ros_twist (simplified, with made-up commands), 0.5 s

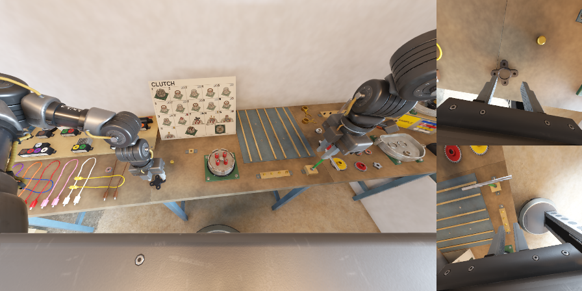R 382 -345 243, 0 -1 -100, -99 -11 0, 18. L 377 267 55, 0 0 -100, 8 -100 0, 50. Base. Head 0 54. Camera 122 2 642, 58 0 -81, 0 -100 0

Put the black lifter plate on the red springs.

right_twist: {linear: {x: 0.000, y: 0.000, z: 0.000}, angular: {x: 0.00, y: 0.00, z: 0.00}}
right_gripper: {position: 0.018}
left_twist: {linear: {x: -0.003, y: 0.015, z: -0.004}, angular: {x: -0.01, y: 0.00, z: 0.02}}
left_gripper: {position: 0.050}
cmd_vel: {linear: {x: 0.000, y: 0.000}, angular: {z: 0.000}}
head: {pan: 0.00, tilt: 0.00}
